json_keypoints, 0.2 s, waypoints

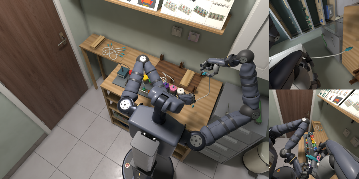R 378 -123 1418, -38 20 -90, 47 88 0, 2, tips 19 34 106, 19 57 108, 7 46 63, -10 43 56, -22 42 51. L 405 -93 1143, 94 -7 -32, 9 100 3, 10, tips 17 -29 106, 18 -65 108, 6 -44 74, -10 -40 67, -22 -39 60. Base. Camera -383 -126 2204, 49 31 -81, 50 -86 -3
{"right": {"points": [423.5, -146.9, 1526.4, 373.2, -132.8, 1417.8, 383.6, -113.2, 1417.8], "thumb": [18.6, 34.2, 105.9], "index": [19.3, 57.1, 107.7], "middle": [6.6, 45.5, 62.5], "ring": [-10.4, 43.2, 55.6], "little": [-21.9, 41.6, 50.7]}, "left": {"points": [291.6, -84.2, 1182.2, 406.1, -77.7, 1143.7, 403.5, -108.0, 1143.0], "thumb": [17.4, -28.7, 106.4], "index": [17.9, -64.7, 107.7], "middle": [6.4, -43.5, 74.4], "ring": [-9.9, -40.4, 66.5], "little": [-21.7, -39.0, 60.0]}, "base": [0.0, 0.0, 0.000]}

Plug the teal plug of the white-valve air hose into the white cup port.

{"right": {"points": [423.2, -146.2, 1526.6, 373.4, -131.2, 1418.0, 382.9, -113.5, 1418.0], "thumb": [18.9, 41.5, 102.6], "index": [20.4, 49.2, 102.8], "middle": [6.6, 44.7, 63.2], "ring": [-10.7, 43.5, 55.3], "little": [-21.4, 41.6, 50.7]}, "left": {"points": [283.8, -88.0, 1115.6, 400.7, -92.5, 1084.8, 395.4, -122.2, 1084.1], "thumb": [17.4, -28.6, 106.5], "index": [17.9, -64.8, 107.7], "middle": [6.6, -43.6, 74.0], "ring": [-9.9, -40.4, 66.6], "little": [-21.5, -39.0, 60.1]}}
